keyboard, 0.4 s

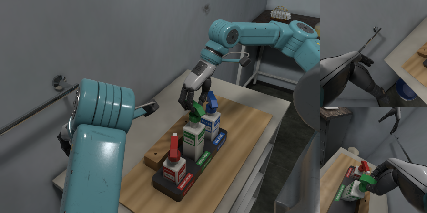R 87 502 639, -1 100 -1, -83 -1 -56, 16, tips 15 31 124, 22 62 126, 4 63 125. L -151 406 348, 0 100 0, 76 0 -65, 96, tips 15 12 123, 21 -106 124, 4 -106 125. Base. Camera 764, -2 62 79, 100 4 0

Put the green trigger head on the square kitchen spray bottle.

R> d1 f5 e32 x15
